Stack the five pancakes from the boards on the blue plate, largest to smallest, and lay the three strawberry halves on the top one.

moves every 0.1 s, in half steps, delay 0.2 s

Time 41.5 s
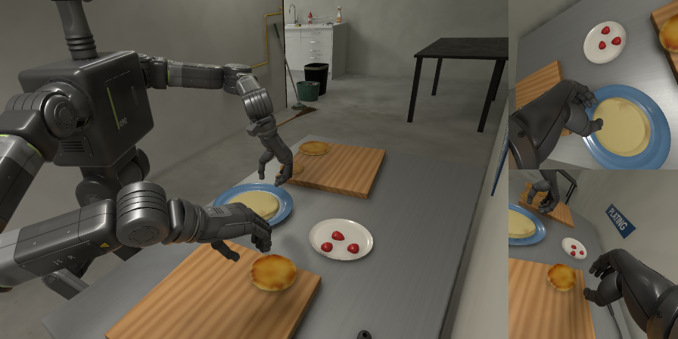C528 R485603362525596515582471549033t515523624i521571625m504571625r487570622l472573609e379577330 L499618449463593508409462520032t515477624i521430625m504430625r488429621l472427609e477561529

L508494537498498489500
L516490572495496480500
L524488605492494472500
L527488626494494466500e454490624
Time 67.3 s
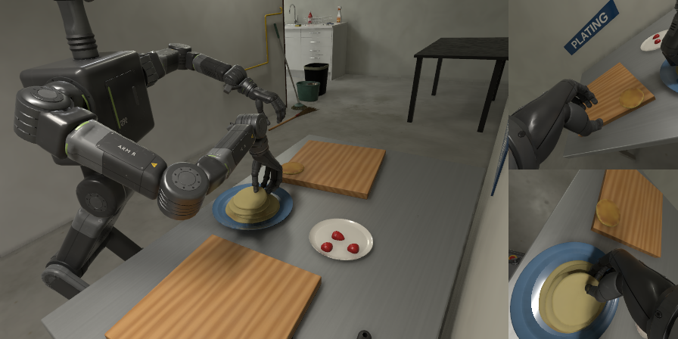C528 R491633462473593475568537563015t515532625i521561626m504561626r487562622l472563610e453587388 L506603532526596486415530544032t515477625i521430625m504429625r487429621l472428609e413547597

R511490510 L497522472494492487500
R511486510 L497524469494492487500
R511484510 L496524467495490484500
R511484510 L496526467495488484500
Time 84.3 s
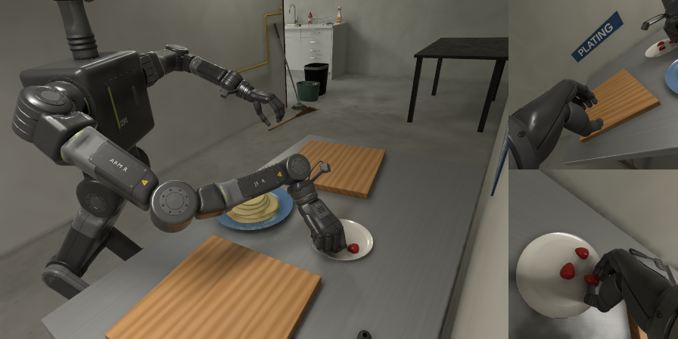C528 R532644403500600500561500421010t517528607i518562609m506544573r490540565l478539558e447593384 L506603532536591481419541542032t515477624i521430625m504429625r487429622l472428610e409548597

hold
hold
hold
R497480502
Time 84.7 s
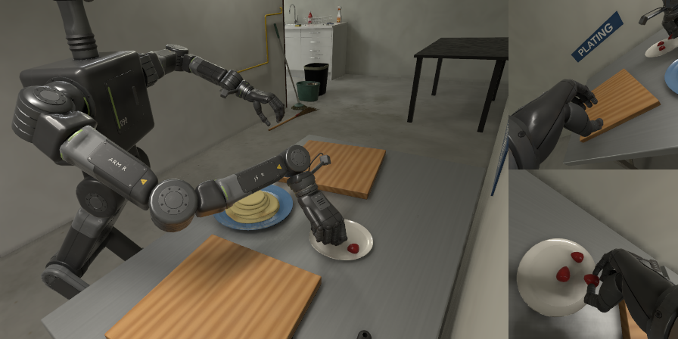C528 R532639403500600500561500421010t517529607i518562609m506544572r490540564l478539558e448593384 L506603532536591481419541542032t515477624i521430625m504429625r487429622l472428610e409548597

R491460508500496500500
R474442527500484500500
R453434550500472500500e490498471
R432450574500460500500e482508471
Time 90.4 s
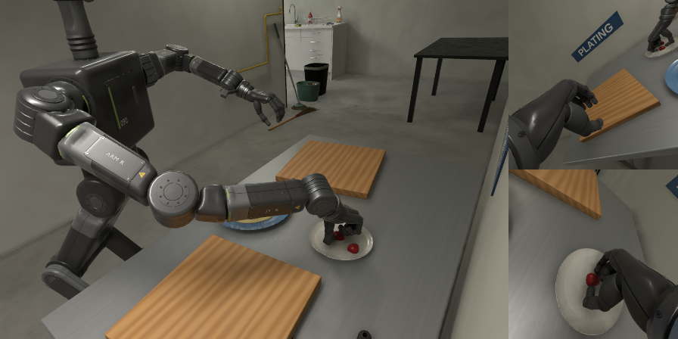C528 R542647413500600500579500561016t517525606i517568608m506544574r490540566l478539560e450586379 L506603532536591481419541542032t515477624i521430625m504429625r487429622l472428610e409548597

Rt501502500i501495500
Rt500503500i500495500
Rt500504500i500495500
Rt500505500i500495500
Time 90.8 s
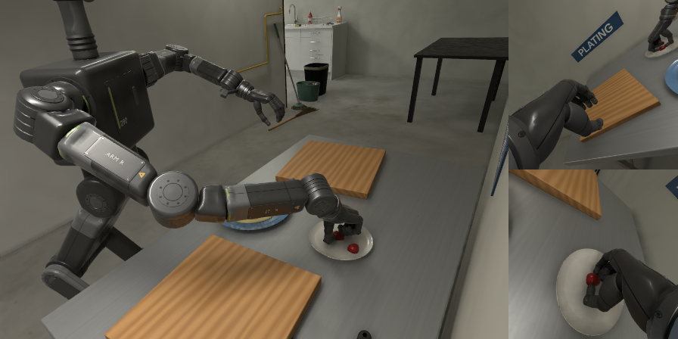C528 R542647414500600500579500561012t517527607i518563608m506543574r490540566l478539560e450586379 L506603532536591481419541542032t515477624i521430625m504429625r487429622l472428610e409548597

R498498497t500501499i500498499
R498496497t500502499m500500499r500500499l501500499
R499492498i500497499r500500498l501500498
R499482498m500500498
R499466498
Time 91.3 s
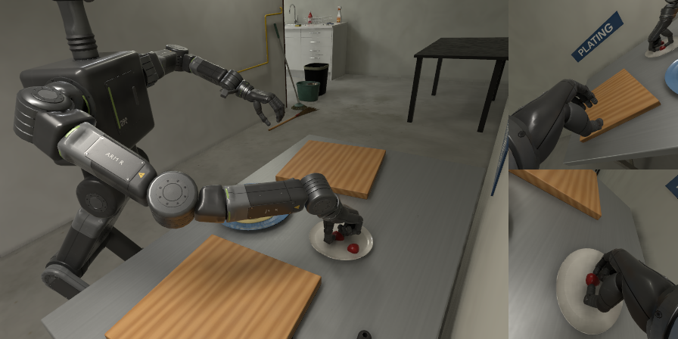C528 R542646413499600500579501561011t517528607i518563609m506544573r490540565l479539559e450586379 L506603532536591481419541542032t515477624i521430625m504429625r487429622l472428610e409548597

R497456499i501497498
R498468501
hold
hold
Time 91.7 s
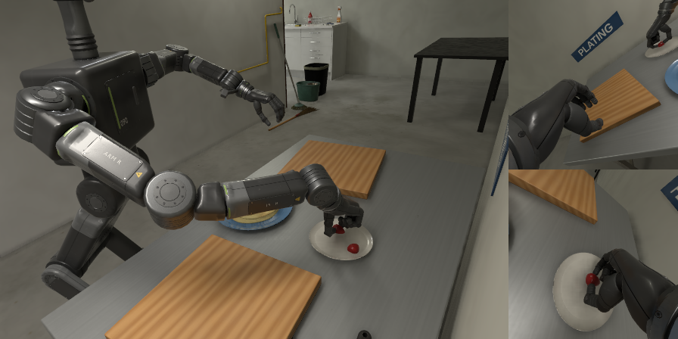C528 R542639413500600500579500561010t517528607i518563609m506543572r490540564l479539558e450584376 L506603532536591481419541542032t515477624i521430625m504429625r487429622l472428610e409548597

hold
R496482500500502500500
R489464505
R469444519500508500500e485490460
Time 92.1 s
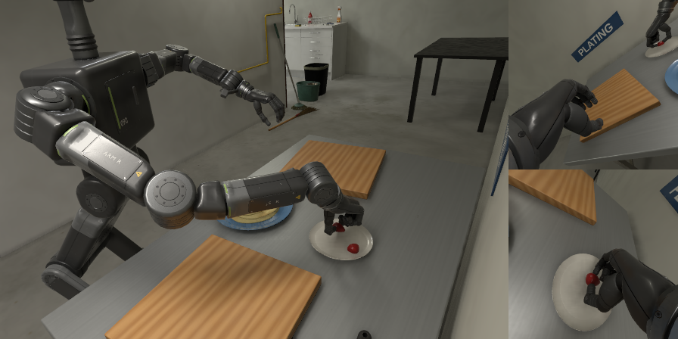C528 R542638414499600500579501561010t517528607i518563608m506543572r490540564l479539558e450584376 L506603532536591481419541542032t515477624i521430625m504429625r487429622l472428610e409548597

R446434535500514500500
R421446555500522500500
R403472568500528500500
R394490576502530499500
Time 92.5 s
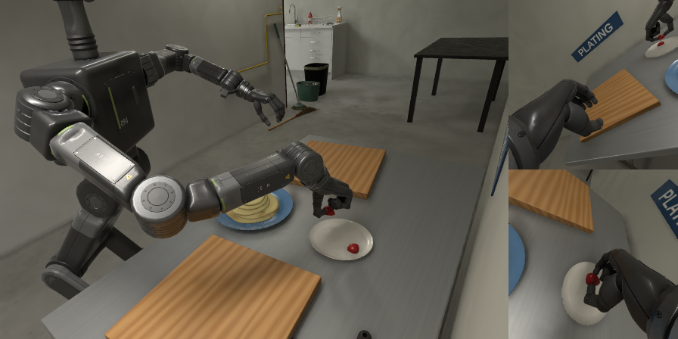C528 R532627421500600499585500552010t517528607i518563608m506543572r490540564l479539558e446583367 L506603532536591481419541542032t515477624i521430625m504429625r487429622l472428610e409548597

R391496578503530501500
R389498579501530502500
R390498581501530502500
R392500580500532500500
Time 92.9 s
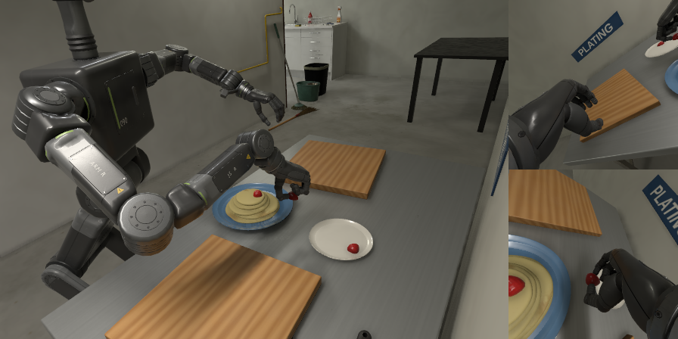C528 R509625438500600500595500532010t517528607i518563608m506543572r490540564l479539558e440592366 L506603532536591481419541542032t515477624i521430625m504429625r487429622l472428610e409548597

R394500576500530500500
R408502565501526502500
R427508554501520502500e498528558
R454520532498512501500e497518537
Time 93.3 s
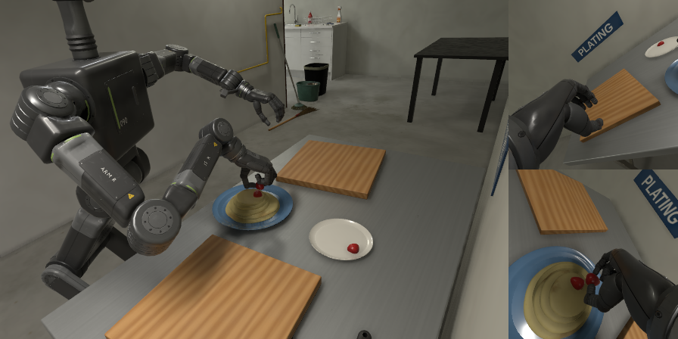C528 R487626453501600500599499511010t517528607i518563608m506543572r490540564l479539558e438601378 L506603532536591481419541542032t515477624i521430625m504429625r487429622l472428610e409548597

R479528515498506501500
R493534504
R497532499501500502500
R499524498
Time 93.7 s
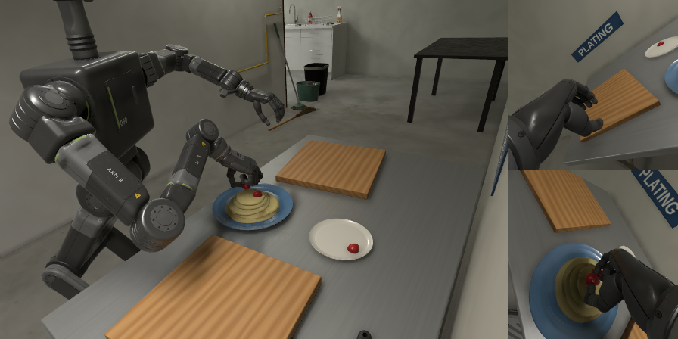C528 R481631458501600500600499504010t517528607i518563608m506543572r490540564l479539558e436605383 L506603532536591481419541542032t515477624i521430625m504429625r487429622l472428610e410548597

R499514498i500497499
Rt500500499i500499499
R499498498t500497499i499504499m500500502r500500501l500500501
Rt499495500i499507499r500500502l500500502
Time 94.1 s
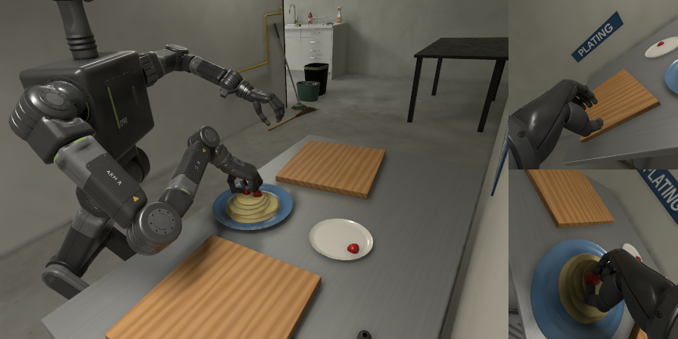C528 R480635458500600500600500504011t517528607i518563608m506543572r490540564l479539558e435606383 L506603532536591481419541542032t515477624i521430625m504429625r487429622l472428610e410548597

Ri499507500m500500502
Rt500498500
Ri500501500
R502496499t500499500
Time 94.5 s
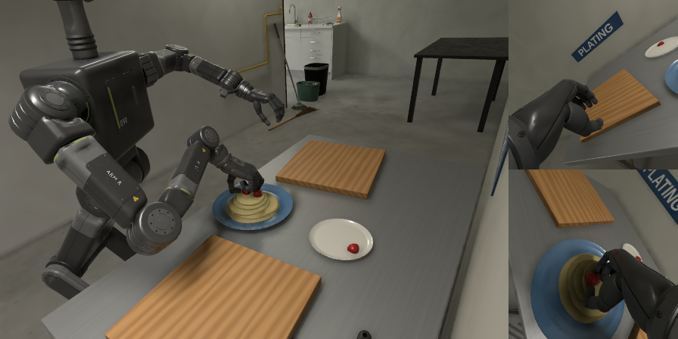C528 R480635458500600500600500504019t517523607i517571608m506543574r490540566l479539560e435606383 L506603532536591481419541542032t515477624i521430625m504429625r487429622l472428610e409548597

R502486499
R501470497
R502446496
R510426489500502500500t500499500i500502500e532472506
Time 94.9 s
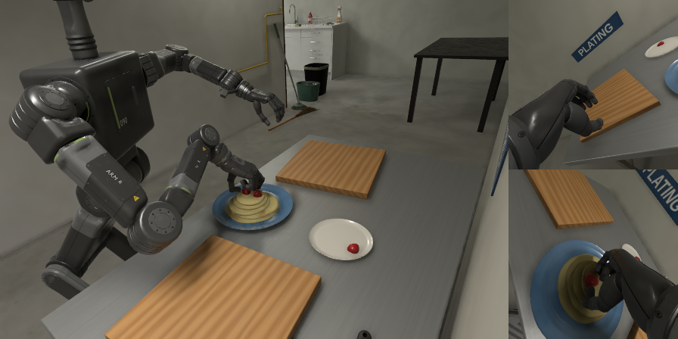C528 R481632458500600500600500504020t517522607i517571608m506543574r490540566l479539560e436605383 L506603532536591481419541542032t515477624i521430625m504429625r487429622l472428610e409548597

R532426469500504500500
R558438446500508500500
R584464423500514500500
R599484409500518500500
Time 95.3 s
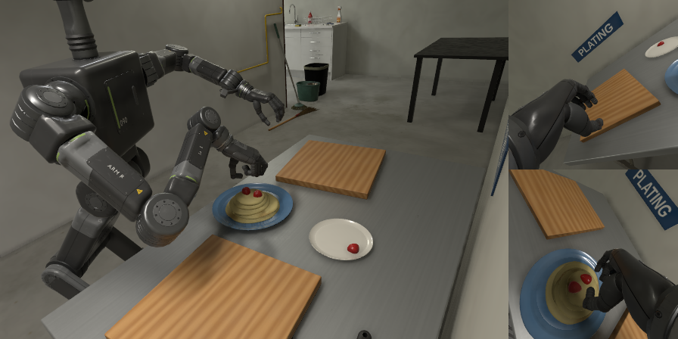C528 R487617452500600500600500501022t517522607i517572608m506543574r490540566l479539560e441599381 L506603532536591481419541542032t515477624i521430625m504429625r487429622l472428610e409548597

R605496403500520500500
R607502402500522500500e509470469
R608516404500522500500
R609528401499520498500
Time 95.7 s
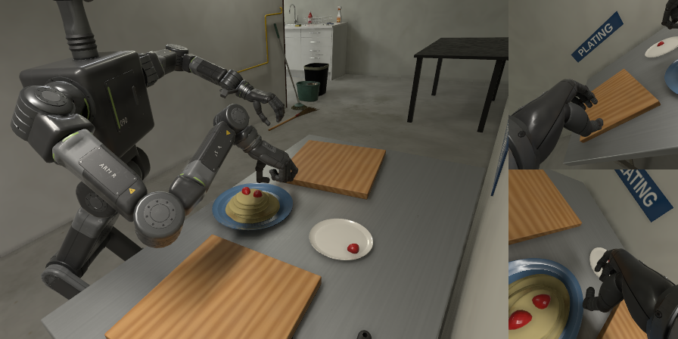C528 R509616433499600500599501487022t517522607i517573608m506543574r490540566l479539560e443593373 L506603532536591481419541542032t515477624i521430625m504429625r487429622l472428610e410548597

R607544402499520498500
R605552403501520497500
R599556409501520497500
R588550418499518498500
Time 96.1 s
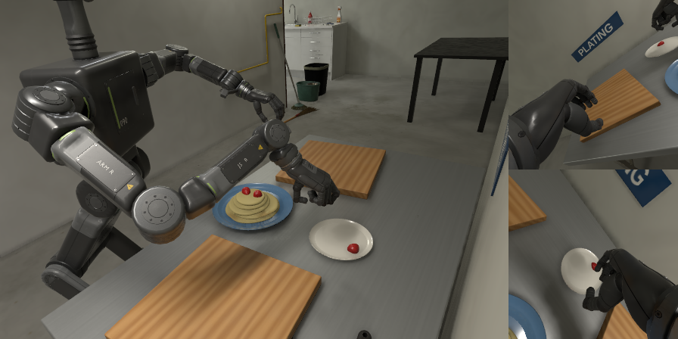C528 R533625412499600500596501472022t517522607i517573608m506543574r490540566l479539560e445589373 L506603532536591481419541542032t515477624i521430625m504429625r487429622l472428610e409548597

R564538440499514498500
R539524464498508497500
R517512482
hold
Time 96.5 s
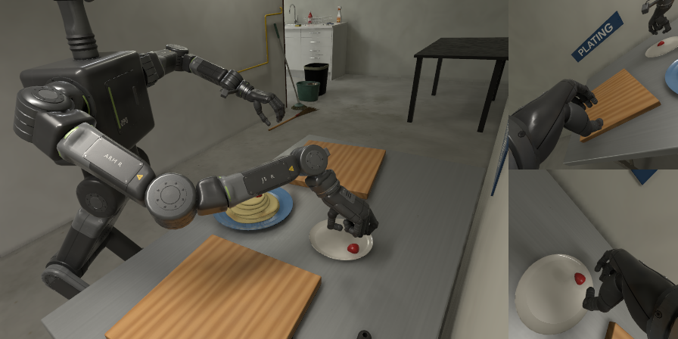C528 R547633399499600500593501462022t517522607i517573608m506543574r490540566l479539560e451586379 L506603532536591481419541542032t515477624i521430625m504429625r487429622l472428610e409548597

hold
hold
hold
hold
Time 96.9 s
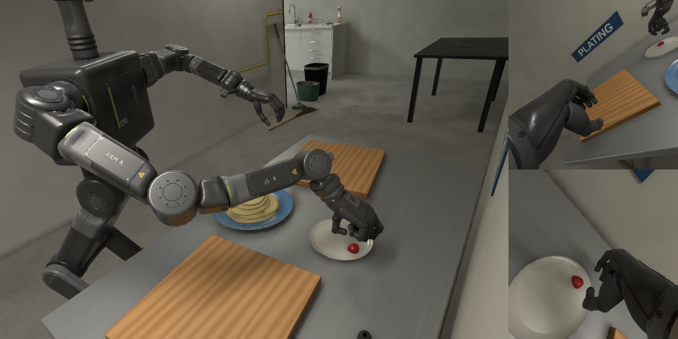C528 R548634398500600499593500462022t517522607i517573608m506543574r490540566l479539560e451586380 L506603532536591481419541542032t515477624i521430625m504429625r487429622l472428610e409548597

hold
R499520505
R498544513502502499500e500508516
R500550512
R501540506
R499530503
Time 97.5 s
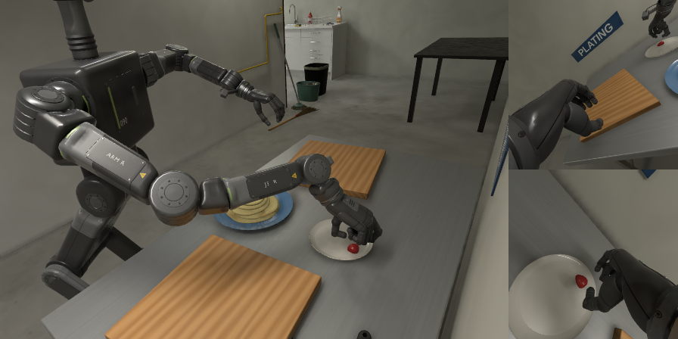C528 R548640400500600500592500461022t517522607i517573608m506543574r490540566l479539560e451587383 L506603532536591481419541542032t515477624i521430625m504429625r487429622l472428610e409548597

R499518503t500503500i500497500
R499508503t500505500i500495500
R498504501i500495500
R498502501i501495500
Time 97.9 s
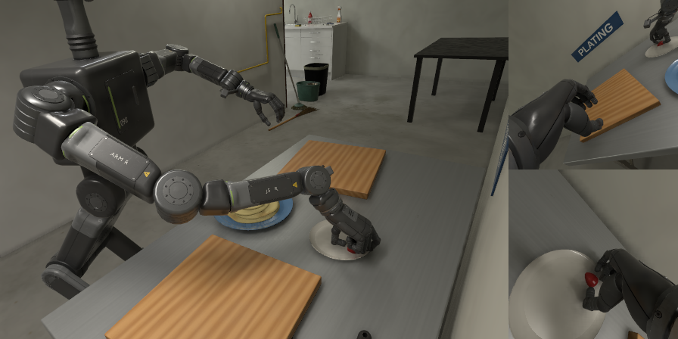C528 R549646401500600500592500461020t517523607i517571608m506543574r490540566l479539560e451588385 L506603532536591481419541542032t515477624i521430625m504429625r487429622l472428610e410548597

Ri501495500
R497502499t501502500i501495500
Rt501502500i501495500
Rt500503499i500495500
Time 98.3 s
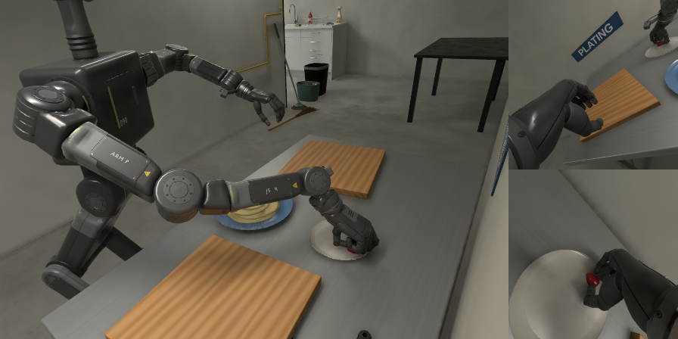C528 R549646401501600500592499461013t517527607i518565608m506543574r490540566l479539560e451588385 L506603532536591481419541542032t515477624i521430625m504429625r487429622l472428610e410548597

Rt500504499i500495500
Rt500504500i500495500
R499498498t500501499i500499499
R496492498t500501499i500498499m500500499r500500499l500500499
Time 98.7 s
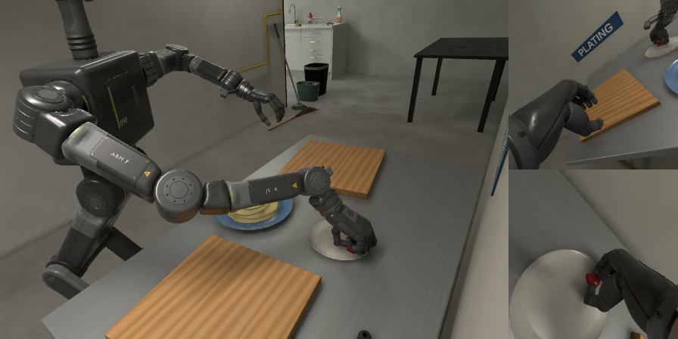C528 R549646401501600500592499461010t517528607i518562608m506543574r490540566l479539560e451588385 L506603532536591481419541542032t515477624i521430625m504429625r487429622l472428610e410548597

R496484498t501502499r500500498
R499468498m500500498l500500498
R499458498
R499468498i500499500
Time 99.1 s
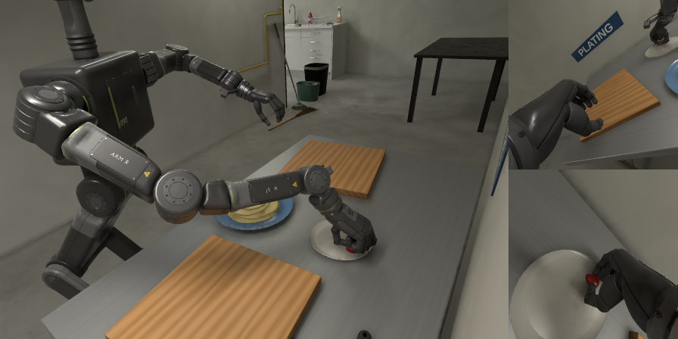C528 R549644401500600500592500461008t517530606i518561608m506543573r490540565l479539559e451588384 L506603532536591481419541542032t515477624i521430625m504429625r487429622l472428610e410548597

Rt500502500i500498500m500500502r500500502l500500502
Rt500505500i501495500
hold
Rt500504500i501495500
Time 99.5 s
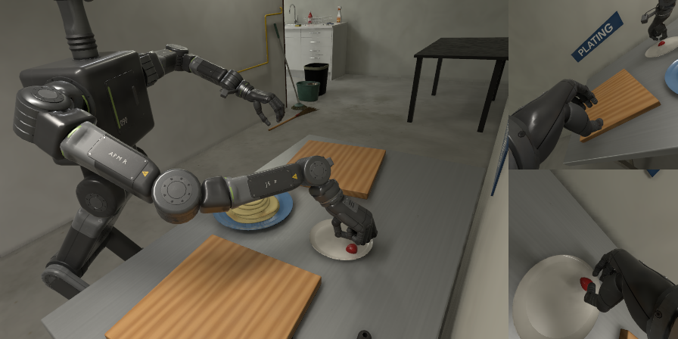C528 R549639401500600500592500461005t518531606i518559608m506543573r490540565l478539559e451587383 L506603532536591481419541542032t515477624i521430625m504429625r487429622l472428610e410548597

Rt499503500i500495500
Rt500502500
Rt500499500i500502500
R496498498500502500500t500493501i498512500
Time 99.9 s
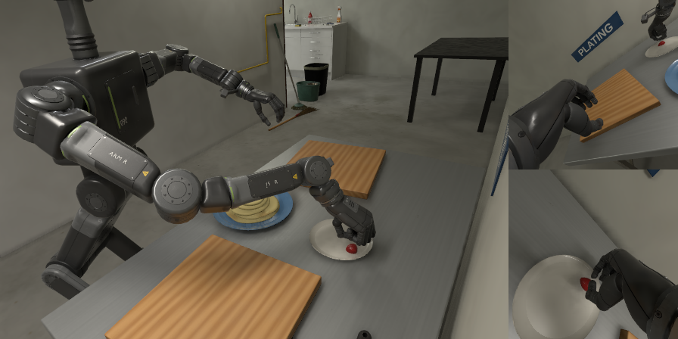C528 R549639401500600500592500461000t517536606i519553608m506543574r490540566l478539560e451587383 L506603532536591481419541542032t515477624i521430625m504429625r487429622l472428610e410548597

R495498496500504500500t500488501i498517500
R494500494500506500500t499487500i498516500
R494500494500506500500t499491500
R493504497500506500500t499496499
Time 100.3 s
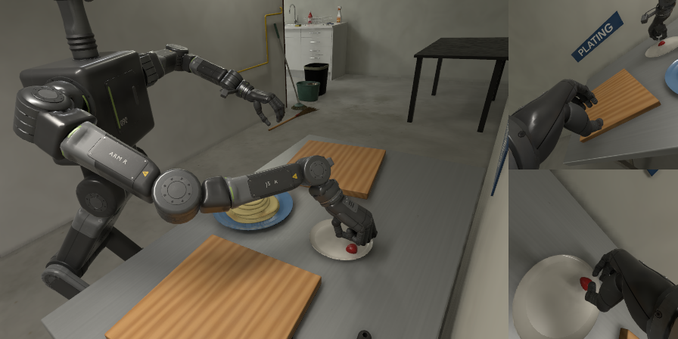C528 R548639401500600500591500460012t517528607i517566608m506543574r490540566l478539560e451587383 L506603532536591481419541542032t515477624i521430625m504429625r487429622l472428610e409548597

R493506497500506500500
R496510498500504500500
R496512498500504500500
R496516498
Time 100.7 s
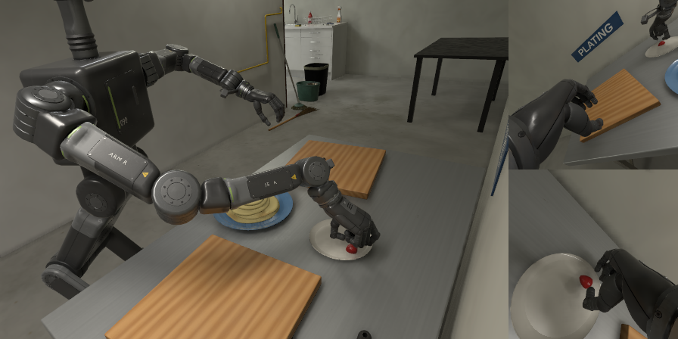C528 R547641400500600500590500456021t516522606i517572608m506543574r490540566l478539560e451588384 L506603532536591481419541542032t515477624i521430625m504429625r487429622l472428610e410548597

R496518498
R499516498
R499510498t500501501i500499500
R499506498t501504501i501495500
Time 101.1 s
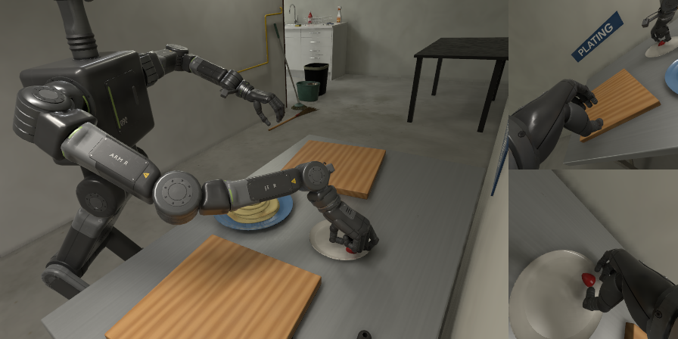C528 R547645400500600500589500454021t516522606i517572608m506543574r490540566l478539560e450589385 L506603532536591481419541542032t515477624i521430625m504429625r487429622l472428610e410548597

R499504498
R499502498t501504500i501495500
Ri500495500
Ri500495500
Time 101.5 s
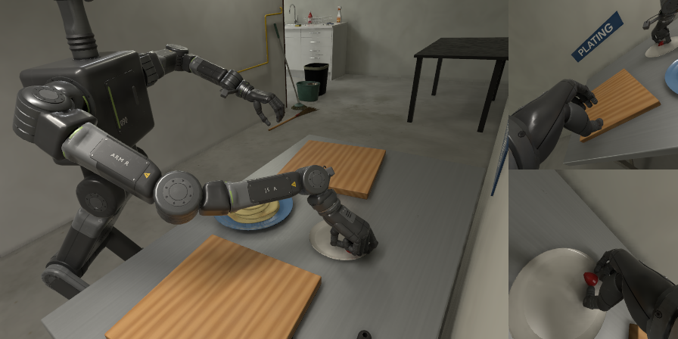C528 R547646400500600500589500454016t517525607i517569608m506543574r490540566l478539560e451589385 L506603532536591481419541542032t515477624i521430625m504429625r487429622l472428610e410548597

R496504500t500502500i500495500
Rt500503500i501495500
Ri501495500
R498502497t500504500i501494500
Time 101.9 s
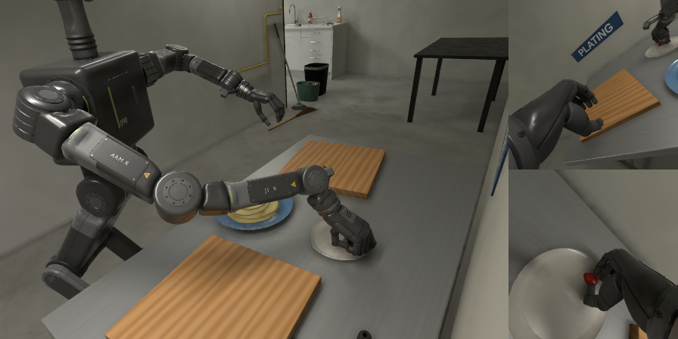C528 R547646400500600500589499454011t517528607i518564608m506543574r490540566l478539560e450589385 L506603532536591481419541542032t515477624i521430625m504429625r487429622l472428610e410548597

Rt500501499i500498499
Rt500502499i500498499m500500499r500500499l501500499
R496500498r500501498l501500498
R496494498i500497499m500500498
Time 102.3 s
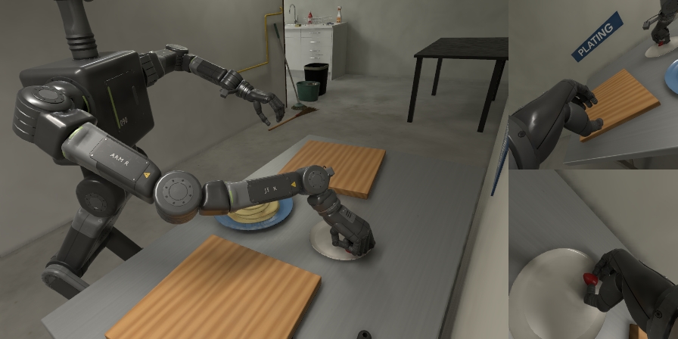C528 R547646400500600500589500454010t517528607i518562609m506543574r490540566l478539560e451589386 L506603532536591481419541542032t515477624i521430625m504429625r487429622l472428610e410548597

R499488498
R499474498
R499458498
R498462497
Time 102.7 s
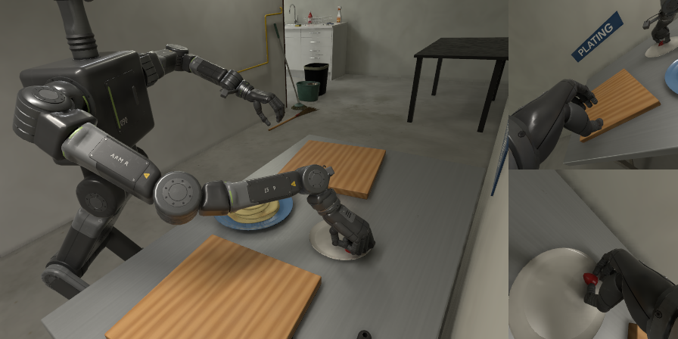C528 R547645400500600500589500454009t517529607i518563609m506543572r490541564l479539558e450589385 L506603532536591481419541542032t515477624i521430625m504429625r487429622l472428610e410548597

Rr500500499
hold
hold
R495482503
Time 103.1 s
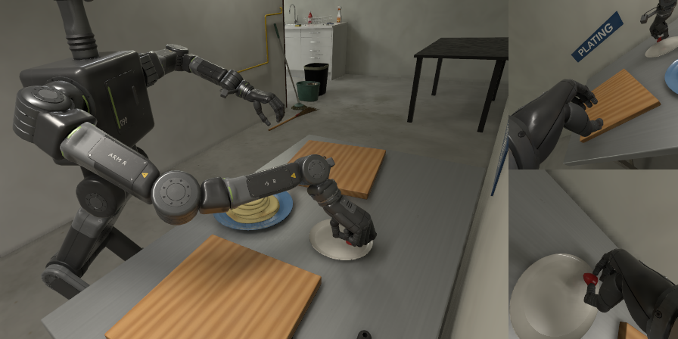C528 R547639400500600500589500454009t517529607i518563609m506543572r490541564l479539558e451588383 L506603532536591481419541542032t515477624i521430625m504429625r487429622l472428610e410548597

R488462507500498500500
R468442520500492500500
R443434537500488500500e481504458
R416450558501482502500
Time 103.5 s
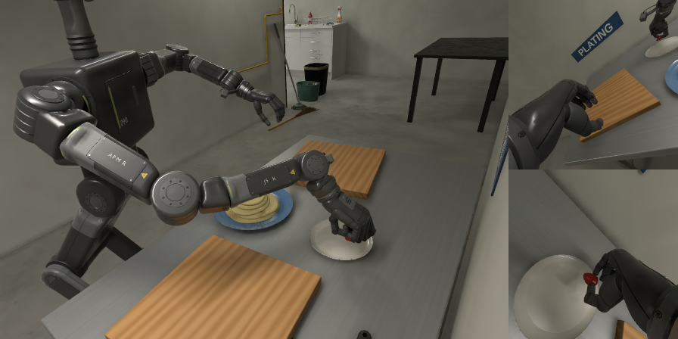C528 R546634401500600500590500455009t517529607i518563609m506543572r490541564l479539558e449588380 L506603532536591481419541542032t515477624i521430625m504429625r487429622l472428610e409548597

R396474572501476502500
R386492578501474502500
R383496581501474502500
R384500579501474502500e468528489
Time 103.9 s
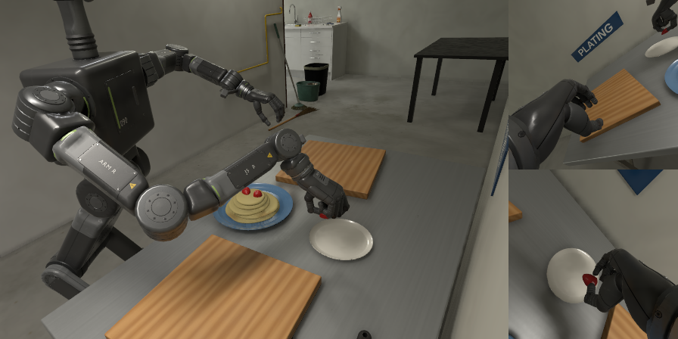C528 R527625415500600500595499469009t517529607i518563609m506543572r490541564l479539558e442593372 L506603532536591481419541542032t515477624i521430625m504429625r487429622l472428610e409548597

R386500581501474502500e475524497
R387500580501476502500e480524505
R387502580501474502500
R398504571501476502500
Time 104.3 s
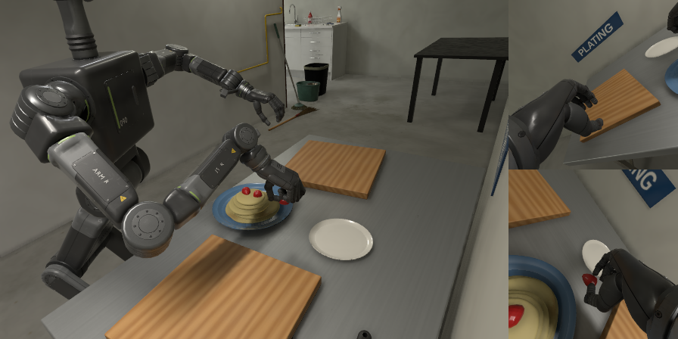C528 R503625432501600500599499487009t517529607i518563609m506543572r490541564l479539558e436599371 L506603532536591481419541542032t515477624i521430625m504429625r487429622l472428610e410548597

R416506558501480502500
R444516539501488502500
R470526520501494502500
R488534507
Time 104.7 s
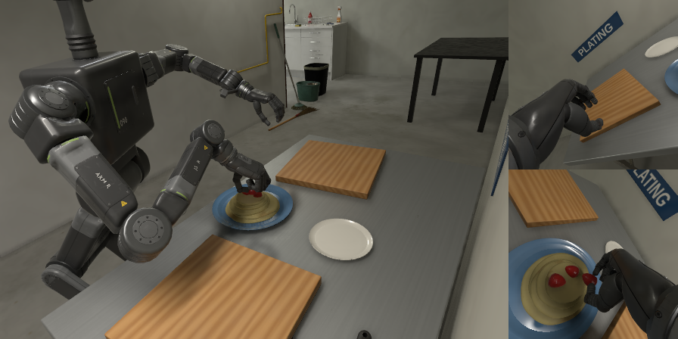C528 R483626446501600500600499503009t517529607i518563609m506543572r490541564l479539558e432604375 L506603532536591481419541542032t515477624i521430625m504429625r487429622l472428610e410548597

R497534499
R501526497
R501516497
Rt500500499i500500499r500500501
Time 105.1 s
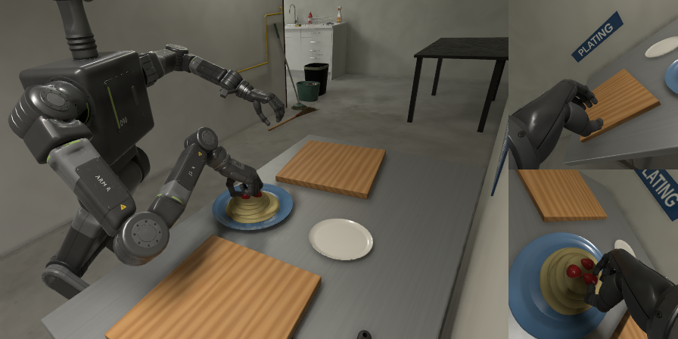C528 R481633448500600500600500504009t517529607i518563609m506543572r490541564l479539558e429606374 L506603532536591481419541542032t515477624i521430625m504429625r487429622l472428610e410548597

R499500498t500497499i500504499m500500501r500500502l500500501
Rt499495500i499507499m500500502l500500502e506494499
Rt499495500i499506500
hold
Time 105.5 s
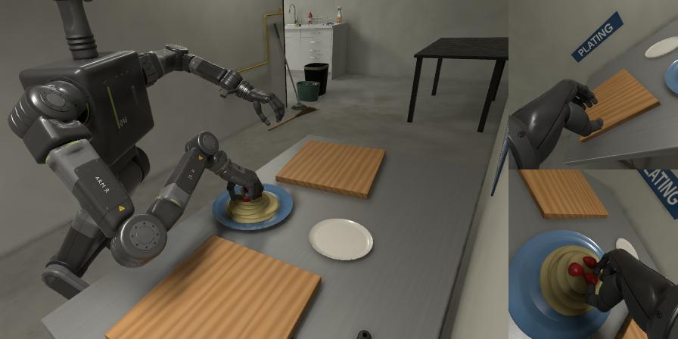C528 R481634448500600501600500504012t517527606i518565608m506543572r490541565l479539558e429606374 L506603532536591481419541542032t515477624i521430625m504429625r487429622l472428610e410548597

Rt500499500
R499496498t500499500i500501500
R500484500
R501468497
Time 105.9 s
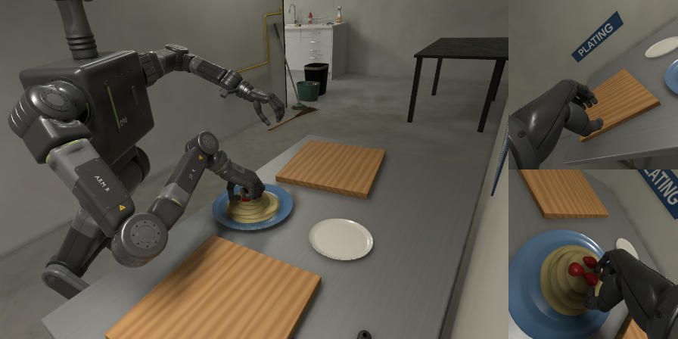C528 R481634448500600501600500504019t517523607i517570608m506543574r490541566l479539560e430606374 L506603532536591481419541542032t515477624i521430625m504429625r487429622l472428610e410548597

R501444495
R503424486t500498500i500503500
R510414459t499494500i499506499
R516418427
